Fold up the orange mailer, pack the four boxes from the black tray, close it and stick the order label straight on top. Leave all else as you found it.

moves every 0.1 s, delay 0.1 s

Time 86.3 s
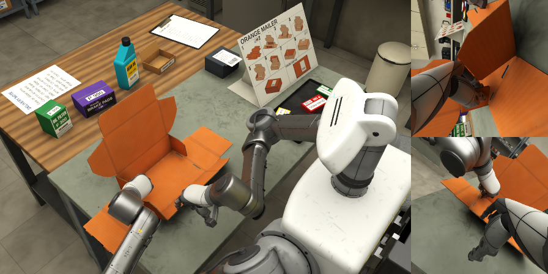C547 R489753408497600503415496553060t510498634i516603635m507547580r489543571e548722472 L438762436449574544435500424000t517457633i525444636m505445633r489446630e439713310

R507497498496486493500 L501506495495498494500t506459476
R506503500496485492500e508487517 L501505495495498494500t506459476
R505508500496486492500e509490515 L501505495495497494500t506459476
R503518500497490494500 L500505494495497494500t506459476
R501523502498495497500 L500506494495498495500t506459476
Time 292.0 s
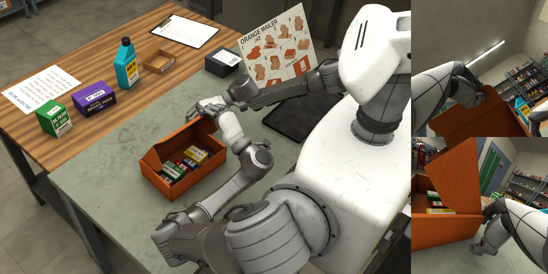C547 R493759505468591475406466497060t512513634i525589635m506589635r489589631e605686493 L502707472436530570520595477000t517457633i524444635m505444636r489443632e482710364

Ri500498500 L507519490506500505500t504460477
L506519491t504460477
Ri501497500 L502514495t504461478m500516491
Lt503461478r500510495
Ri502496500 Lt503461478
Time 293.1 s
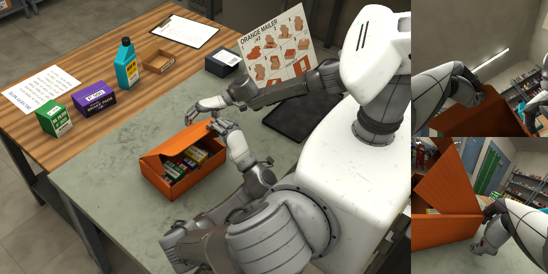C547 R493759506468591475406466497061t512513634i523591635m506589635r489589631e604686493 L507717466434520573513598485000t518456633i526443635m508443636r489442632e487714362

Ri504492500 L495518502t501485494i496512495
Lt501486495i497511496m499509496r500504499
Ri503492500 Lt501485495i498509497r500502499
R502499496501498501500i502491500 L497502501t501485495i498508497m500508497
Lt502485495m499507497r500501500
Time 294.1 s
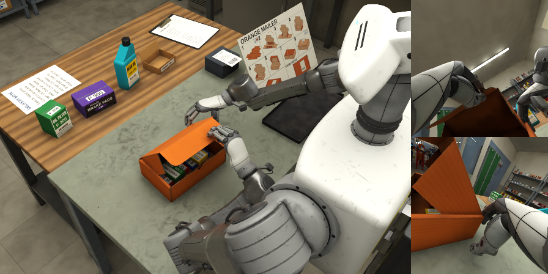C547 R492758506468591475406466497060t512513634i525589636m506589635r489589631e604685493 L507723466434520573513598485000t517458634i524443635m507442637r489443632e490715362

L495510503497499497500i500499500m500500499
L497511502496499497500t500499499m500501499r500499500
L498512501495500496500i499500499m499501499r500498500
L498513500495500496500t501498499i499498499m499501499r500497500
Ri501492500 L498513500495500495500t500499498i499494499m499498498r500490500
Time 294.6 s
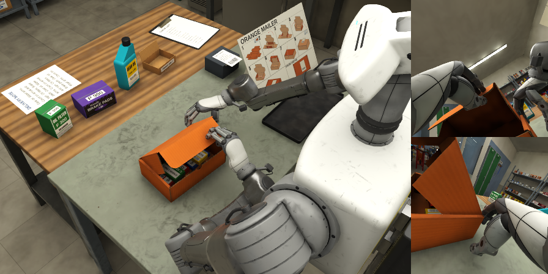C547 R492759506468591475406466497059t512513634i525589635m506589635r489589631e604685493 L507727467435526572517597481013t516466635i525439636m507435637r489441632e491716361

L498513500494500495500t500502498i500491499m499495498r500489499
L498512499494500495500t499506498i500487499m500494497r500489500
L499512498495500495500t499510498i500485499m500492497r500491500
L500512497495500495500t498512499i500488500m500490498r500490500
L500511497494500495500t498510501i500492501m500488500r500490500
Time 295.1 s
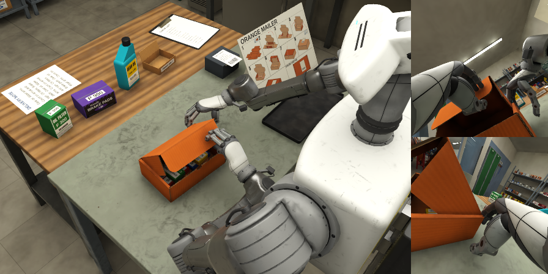C547 R493758506468591475406466497059t512513634i526587636m506589635r489589631e604686493 L507734467437536569524593473035t515474633i524423634m506423634r489426631e492718358

L501511497494500494500t499505501m500492500
L501511497494500494500t500500501i500500501m500497501
Ri500494499 L501511497494500495500i501503501m500503502
L501512498494499495500i501505500
L501512498494499495500i500506500m500504501e502501499
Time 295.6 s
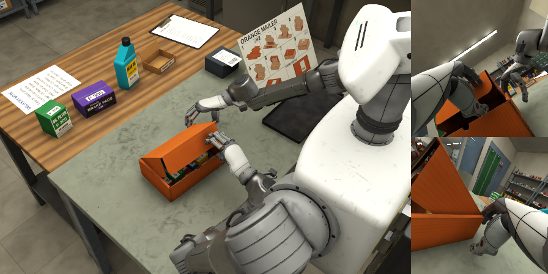C547 R493758506468591475406466497059t512513634i525587636m506589635r489589631e604686493 L508740465441548565532588464054t513482634i525412636m506413635r489416631e494720355

Ri500495500 L501511498494500495500i500506500m500502500
L500507498
Ri500496500 Li500502500
hold
Ri501496500
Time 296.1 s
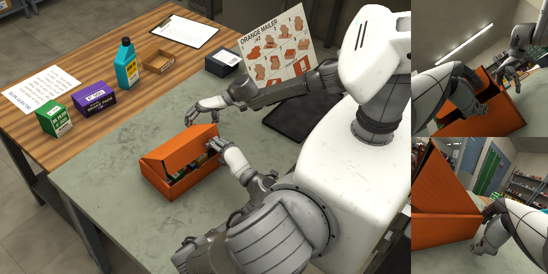C547 R493758505468591475406466496059t512513634i525587635m506589635r489589631e605686493 L509744464444555562537584459048t513482634i525419636m506416635r489416631e494720354

Li500499500
Ri501496500
R501498498 L500499499499500499500i500498500
R501490497500500500500i500497499 L500496498497501497500
R501481496500501500500 L500492497495501495500
R501479495 L500493498496501496500i500497500
R502482493i501499500
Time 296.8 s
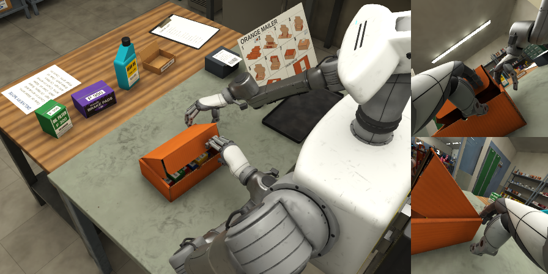C547 R493755505468591475406466497058t512513634i525586635m506589635r489589631e606683494 L509743464447560560540580455048t513482634i525418635m506417635r489416631e493721353

R503485489
R506487486 L500500499i500497500
R510486483i500500501
R514484482 Li500497500
R515485481i500499500 L501501498
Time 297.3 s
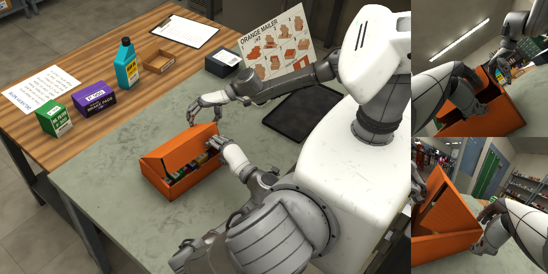C547 R496747500467591476406466497059t512513634i525588635m506589635r489589631e613677497 L509743464448561559540579454049t513482634i525417635m506417635r489416631e493721353

R515489481i500498500 L502505496i500497501
R516496480 L504513494
R516503479 L505520493
R515506481i501493500 L505515493
R511506485 L505505493
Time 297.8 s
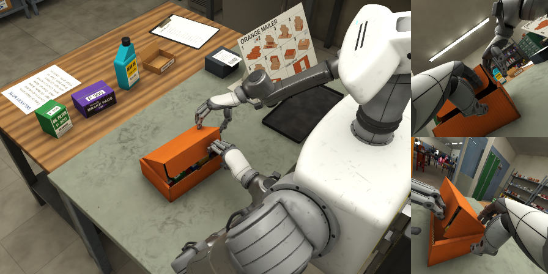C547 R504743490467591476406465498061t512513634i524592636m506589635r489589631e623673497 L511748462448561560540579454049t513482634i524417635m506416635r489416631e495722351

R509506487i501492499 L505499493
R508507489 L505497493i501496500
R505507492i501490500m501498501 L503497495
Ri501490500 L501498498m500498500
Ri501489500 Li501495501m500497501
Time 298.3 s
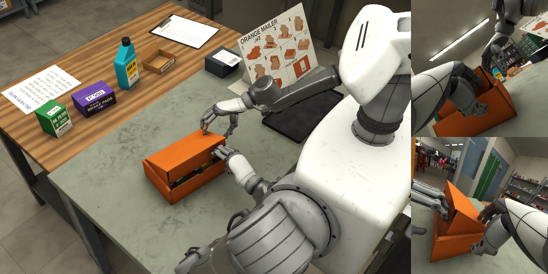C547 R508744486466591476407464498062t512513634i525592635m506590635r489589631e627675495 L514749458448561559540579454048t513482634i525418635m506418635r489416631e497723349

Rm501497501
Ri501488500 Lm501496501
Lm501496500
Ri500487499m501497500 Li501495500
R502507495503499500500 L500500500i500494500m500495500
R502509494506499502500i500487499m500497500 L501501500
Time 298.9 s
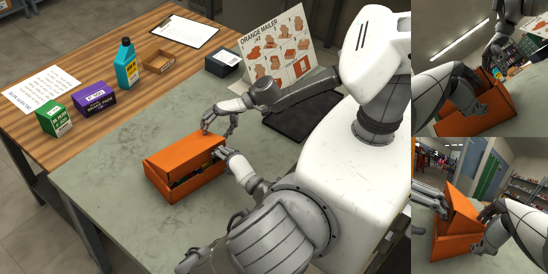C547 R508744486466591476407464499061t512513634i525591636m507590635r489589631e627675495 L514749458448561559540579454048t513482634i525417636m507418635r489416631e497723349

R503511494507498503500i500487499m500497500 L502501498m500495501
R503511494507498504500i500486499 L503499495e499499501
R502511495507499504500i500486499 L504496491m500494501
R502511495507499503500i500485499 L506493487
R502510496508499503500 L508491484i500496500
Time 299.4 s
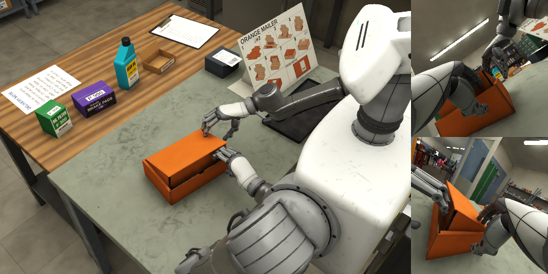C547 R508746485457589486410456494060t512513634i525590635m507588635r489589631e632684488 L516749456448561559540579454050t513482634i525416635m507415636r489416631e497723348

R502508497508499504500i499488499m500499500 L508490483499500499500i500498500m500501500
R501506498507499504500i499493499m500502500 L506488483497500498500i500503500m500504500
R501507498507500504500i499495499 L504487484496499497500i500504500
R501507499508500504500i499497499 L501487486496499497500
R501507500508500504500i499498500 L499488488495500497500e495500494
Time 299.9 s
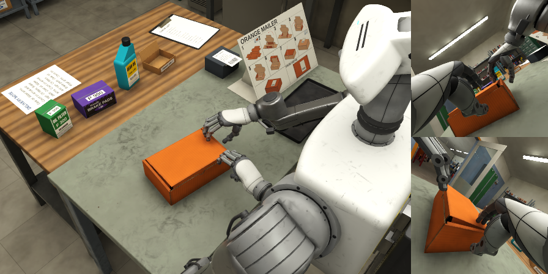C547 R508750484450586497414450487056t512513634i525582635m507588635r489589631e636694479 L519744447450565557543576451050t513482634i525415636m506415636r489416631e497725342

R500507500507500505500i500499500 L498488489495500496500e494499495
R500507499507500505500i500500501 L498487490495500496500
R500507499508501505500i500501500 L498487490495500496500
R499507500508501504500i500502500 L498489490495500496500
R499507500507500504500i500502500 L499493493
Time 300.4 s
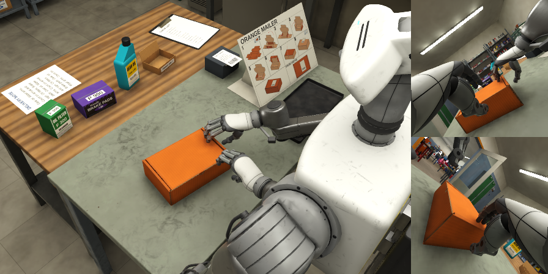C547 R508752485441581508420443480057t512513634i525584635m507588635r489589631e638705467 L519738442456574550548567443050t513482634i525416636m506416636r489416631e494725337

R499508500507500504500 L499497498499499500500
R499508500i500500501
R499508500i501499501 L500500499500500500500
R498507500501501499500 L500500499
Ri501495500
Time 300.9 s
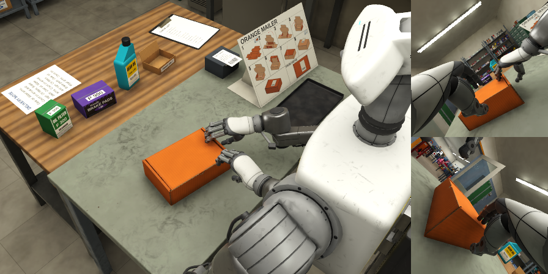C547 R508753485436575514424440475061t512513634i524591636m507589635r489589631e637712459 L519736440457577548550564442050t513482634i525416636m506416636r489416631e495725337

hold
Ri501494500
Ri502493500
hold
Ri502492500
hold
R499500499t501504500i500498500m500497500r500497500 L494490495502500498500
R499491499t501507500i500499500m500493500r500493500 L484473488505501493500e481495487
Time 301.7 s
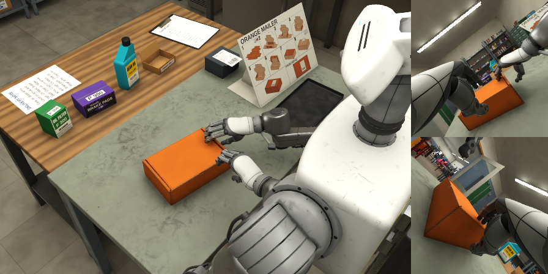C547 R508753485435575515424439475061t512513634i525591635m507589635r489589631e637712458 L519736440457577548550564442050t513482634i525416636m506416636r489416631e494725337

R504476500t502509500m500490500r500490500 L473466485507502489500e470491479
R514461502500501498500t502510500i500501500m500489500r500489500 L464469487509503488500e465488474
R525457505498503496500t500503500i500496500m500499500r500498500 L457478493510503487500e462484472
R533460509495506494500t501516497i499486499m500497499r499500500 L453488498510502487500e462480471
R537466512493509492500t500499500i500497500m500497500r500497500 L450494502510502487500e464478471
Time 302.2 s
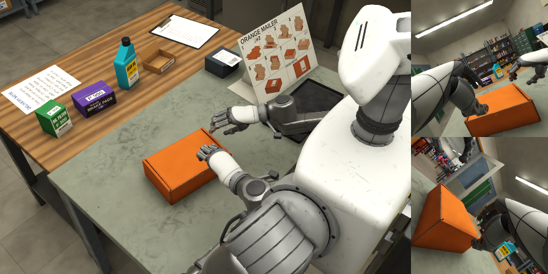C547 R514739487439578516421443478043t514524634i525590635m507577635r489577631e646699469 L503722435474576559560561448050t513482634i525416636m507416636r489416631e479720325

R538470513492511490500t500499501i500499500 L449497504511502487500e468477471
R538472513492512489500t499497502i501499501 L448499504511502487500e472478473
R538473513492512489500i500492500m500499500 L448500503510502487500e477479475
R539473513492512489500t500501500i500496500 L449499503510502488500e483482479
R539473513492511489500t502518495i499492498m500495498 L449499504510502488500
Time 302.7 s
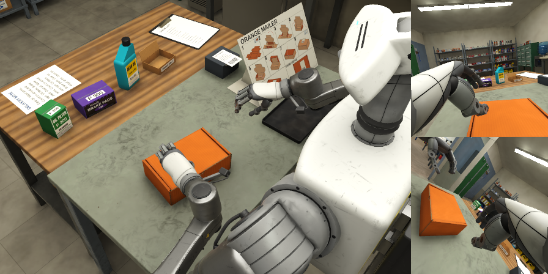C547 R536723495458590514410457503033t515527634i525580636m507574635r489574631e661661483 L476720439496568573572553455050t513482634i525416636m507416636r489416631e462708310

R538473513492511488500t500500499i500499500m499500500 L449500504509503487500
R539473514492512488500t499496501i500497501m500501501 L448501504510503487500e498496490
R530479511494509491500 L448501505510502487500
R514490504498504496500m500501500 L449501505509502487500e519518504
R504497501500501499500 L449501505509502487500e530528512
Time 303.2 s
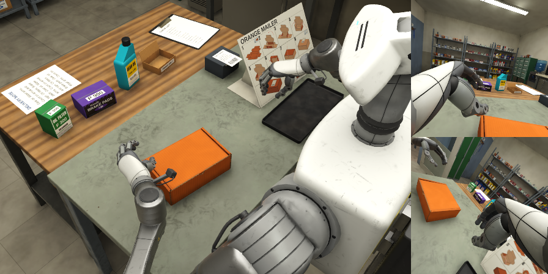C547 R556710502479598506406478527029t515529634i525574636m506573636r489574631e665622483 L449719442515552584581542460050t513482634i525416636m507416636r489416631e459703303

R502499500 L449502505510501487500e530528522
L461503503508501490500e521520523
L482504500503500495500
hold
hold
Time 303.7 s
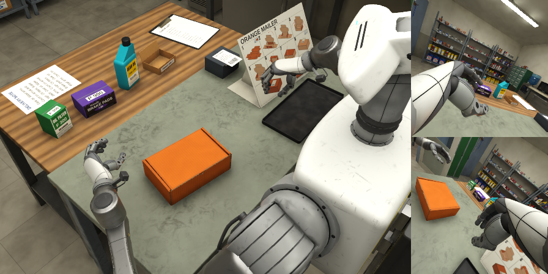C547 R557710503480598506406479528029t515528634i525574636m506574635r489574631e664621483 L428719445527536589587531461049t513482634i525416636m507416636r489416631e469713311

hold
hold
hold
R502499499 L501500500
hold
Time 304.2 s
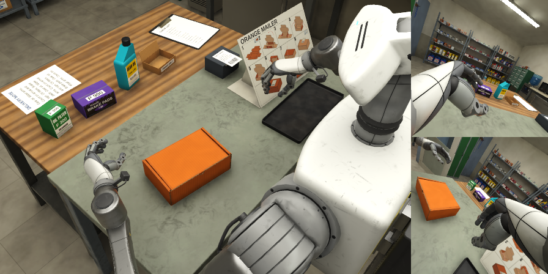C547 R557710502480598507406479528029t515528634i525574636m506574635r489574631e664621483 L428719445526536589587531462049t513482634i525416636m507416636r489416631e470714311

hold
hold
hold
B503495497
B507487492
B512478487
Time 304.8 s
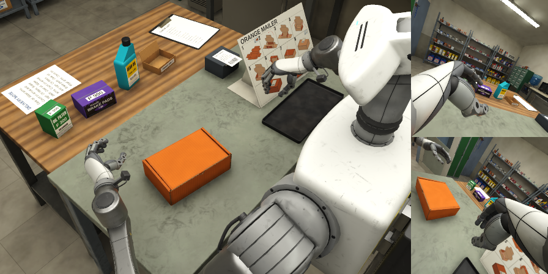C547 R558709503480598507406479529029t515528634i525574636m506574635r489574631e665621484 L428719446527536589587531462049t513482634i525416636m507416636r489416631e470714312

B517470482
B521462477
B524455472
B527450469
B529446466
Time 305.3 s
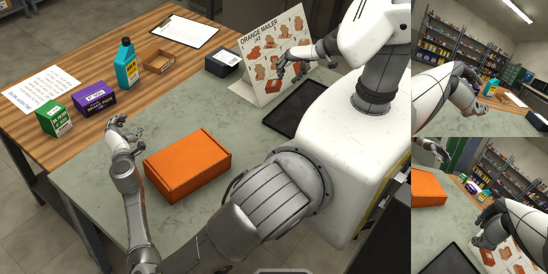C547 R574710524481598508409479536029t515528634i525574636m506574635r489574631e680621496 L440720477533536587584531455049t513482634i525416636m507416636r489416631e472714341

B531442464
B531441464
B531441464
B530442465
B529445467
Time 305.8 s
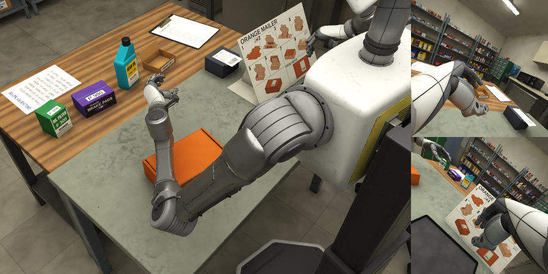C547 R607710558482598510415479548029t515528634i525574636m506574635r489574631e707621516 L468720529545536582577531444049t513482634i525416636m507416636r489416631e480714389

B527450469
B524456473
B520463477
B516471482
B512479487
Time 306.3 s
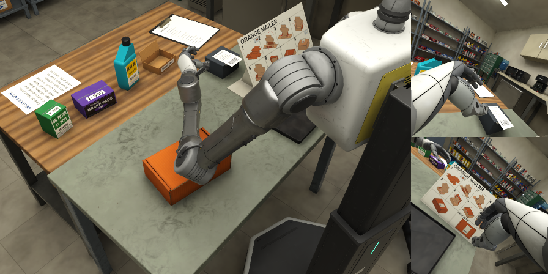C547 R637710582483598512420479557029t515528634i525574636m506574635r489574631e732620529 L496720569553537576570531436049t513482634i525416636m507416636r489416631e493714428

B507488492
hold
hold
hold
hold
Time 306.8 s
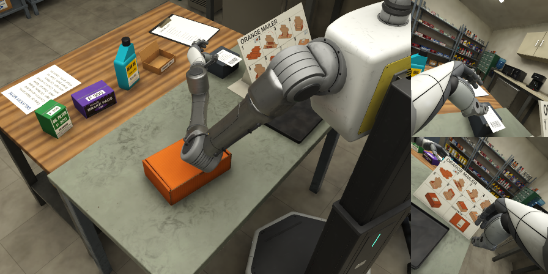C547 R644710587484598513422479559029t515528634i525574636m506574635r489574631e738620532 L503719578555536575569531434049t513482634i525416636m507416636r489416631e496714437

hold
hold
hold
hold
L499499498
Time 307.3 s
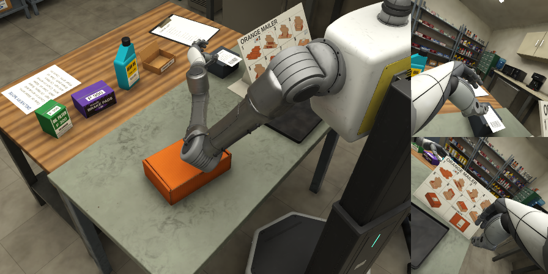C547 R644710587483598513422479559029t515528634i525574636m506574635r489574631e738621532 L503719578555536575569531434049t513482634i525416636m507416636r489416631e496714437

Lt500502501i500497501m500499500
Lt498510502i500489502m500493501r499509498
Lt497519501i500480501m500483501r499530481
Lt496523498i500479498m500477499r500537459
Lt497517497i500485497m500480498r502526449
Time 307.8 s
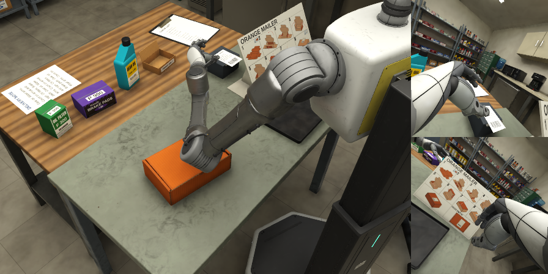C547 R644710587484598513422479559029t515528634i525574636m506574635r489574631e738621532 L503719578555536575569531434072t511493636i525403638m507407637r488431625e496714437

Lr502509464
Lr501501484
Lr500500494
Lt500498501i500503501m500502501r500500498
L503504500t501494501i500507501m500506501
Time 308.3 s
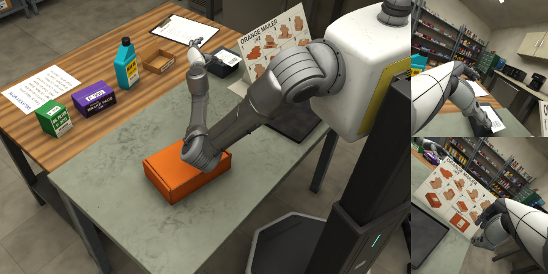C547 R644710587484598513422479559029t515528634i525574636m506574635r489574631e738621532 L503719578555536575569531434103t509510633i525388635m507388635r489457572e496714437

L507509503501500501500t501491500i500510500m500509500
L508512504502499501500t501491500i500510499m500510499
L508512504502499501500t501494499i501509500m500510500
L509513504t501495499i501509500m500510500
L509513505501499501500t501493500i500510500m500510500
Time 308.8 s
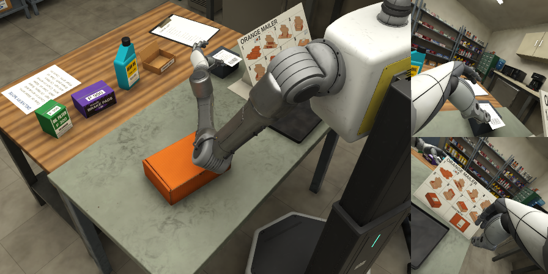C547 R644710587484598513422479559029t515528634i525574636m506574635r489574631e738621532 L506724580554536576569533435081t511499634i525402635m507400635r490457572e506719440

L508512504502499502500t501491500i500505500m500510500
L509512504t502490500i500505500m500505500
L509513504501499501500t501496500m500503500
L508513504502499501500t501496500
L508512504502499501500t500495500i500503500m500504500r500500499
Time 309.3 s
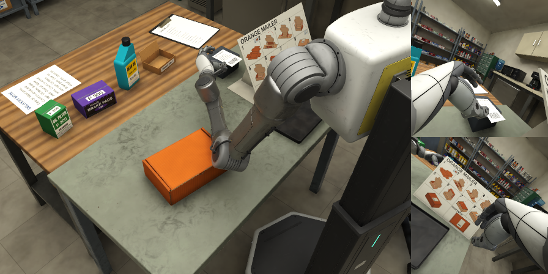C547 R644710587484598513422479559029t515528634i525574636m506574635r489574631e738621532 L511732583553535577568536437058t512487634i526413635m507412635r490457572e520725445

L508512505501499501500t500500501i500501500m500501500r499500500
L508512505501499502500t500499500
L509512505i500499500
L508512505501500501500t500499500r501500500
L508511505502500501500
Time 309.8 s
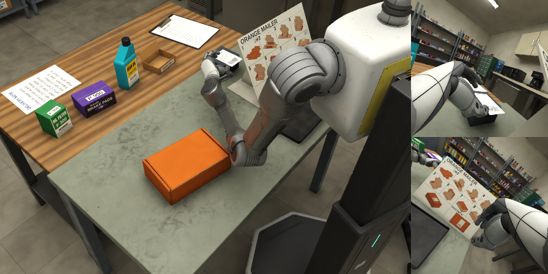C547 R644710587484598513422479559029t515528634i525574636m506574635r489574631e738621532 L516739586551535579568540438053t513484634i526415635m506414635r489457571e533727450

L508511506502499501500
L508512507501499502500
L507512508
L507511507501500501500e506496513
L504507504
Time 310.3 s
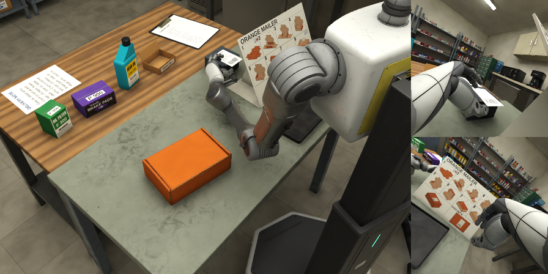C547 R644710587484598513422479559029t515528634i525574636m506574635r489574631e738621532 L520746591550534580567543440054t513484634i526414635m506414635r490457571e543726458

hold
hold
hold
hold
hold
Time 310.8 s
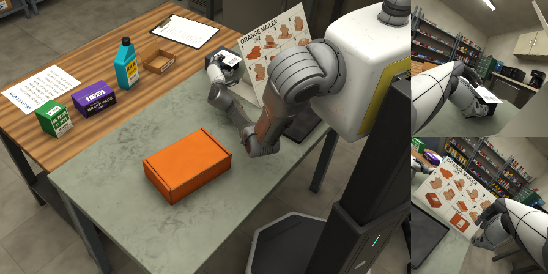C547 R644710587484598513422479559029t515528634i525574636m506574635r489574631e738621532 L521748592550533580567544440054t513484634i526414635m506414635r490457571e543726460

L499498498
hold
L499499499
hold
hold
L501500503498499501500t500503500i500497500m500497500
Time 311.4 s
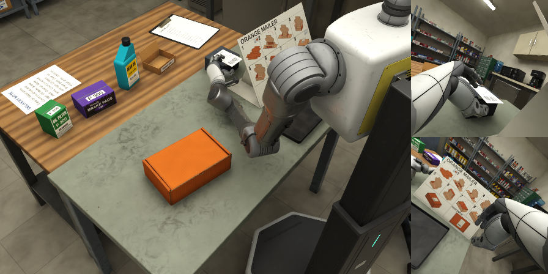C547 R644710587484598513422479559029t515528634i525574636m506574635r489574631e738621532 L521748592550533580567544440054t513484634i526414635m506414635r490457571e543726460

L502502508496498501500
L502503511496498501500
L502502511496499501500e496496511
L500500511e494495512
L497500511499499501500e496494514
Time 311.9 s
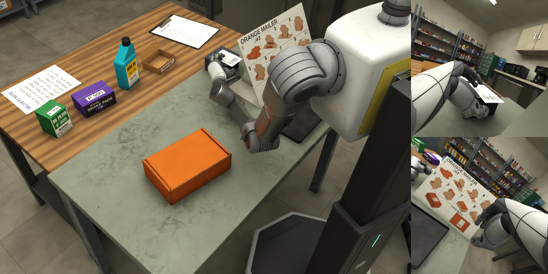C547 R644710587484598513422479559029t515528634i525574636m506574635r489574631e738621532 L522749597548539579568541439059t512487634i526411635m507411635r490457571e543724463

L497499512e497493515
L497499511
L497495506500500499500
L498492501501501499500
L498493499
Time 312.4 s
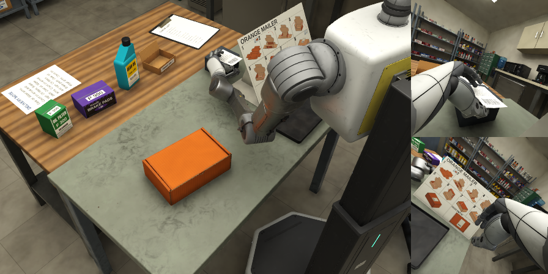C547 R644710587484598513422479559029t515528634i525574636m506574635r489574631e738620532 L521749603547539579568541439059t512487634i526411635m507411635r490457571e541722469

L499496499
hold
hold
Lt500501500i500498501
Lt499506500i498492501m499511497
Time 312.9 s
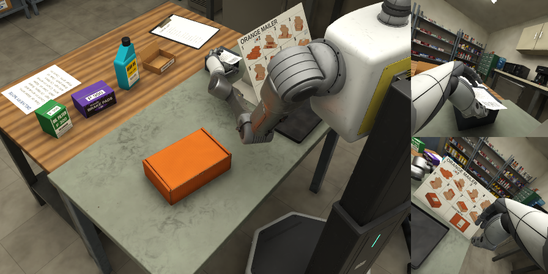C547 R644710587484598513422479559029t515528634i525574636m506574635r489574631e738620532 L521748603548539579568541439059t512487634i526411635m507411635r490457571e540721469

Lt498514501i495485501m499532478
Lt497519499i494482499m500538458
Lt498516498i493486497m501525457
Lm501509474
hold
